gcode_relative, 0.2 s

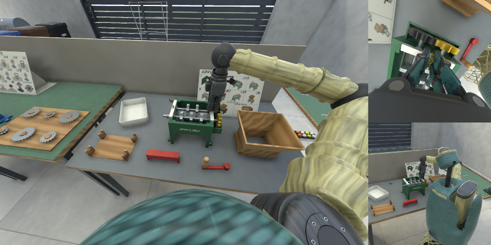R 535 -316 219, -1 0 -100, -94 35 1, 11. Base. Head -19 46. Camera 126 -27 602, 66 -23 -72, -32 -95 0

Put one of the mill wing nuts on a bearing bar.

G91 G1 X-0.4 Y0.2 Z0.0 A-0.1 B0.1 C-0.5 S0.5
